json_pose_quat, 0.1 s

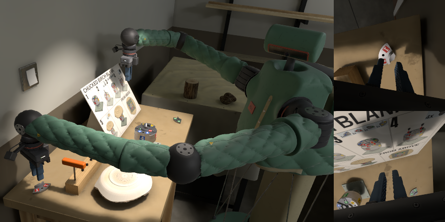R 707 -359 241, 0 0 -100, -43 -90 0, 14. L 1057 157 63, 0 0 -100, 65 -76 0, 24. Camera 823 977 739, -22 -87 -45, -98 20 10
{"right": {"position": [0.707, -0.359, 0.241], "rotation": [0.002, 0.975, -0.220, -0.002], "gripper": 0.014}, "left": {"position": [1.057, 0.157, 0.063], "rotation": [0.002, 0.939, 0.345, -0.001], "gripper": 0.024}}

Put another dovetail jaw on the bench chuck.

{"right": {"position": [0.707, -0.358, 0.241]}, "left": {"position": [1.057, 0.156, 0.040], "rotation": [-0.001, 0.939, 0.345, 0.004]}}
